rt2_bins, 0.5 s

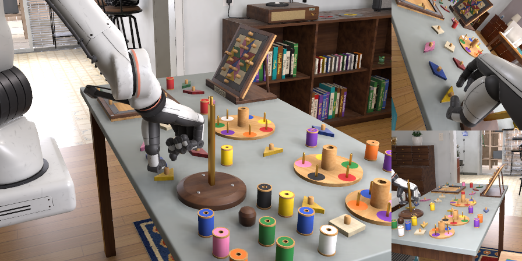R 394 -133 792, 4 3 -100, 81 59 5, 13, tips 25 42 154, 24 91 157, 9 62 105, -14 57 94, -31 55 85. Base. Camera 75 -1003 1246, 38 85 -37, 91 -41 -1

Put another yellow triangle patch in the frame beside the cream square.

0 127 130 113 128 128 128 247 127 133 129 129 122 128 128 128 128 128 128 128 128 128 128 128 128 128
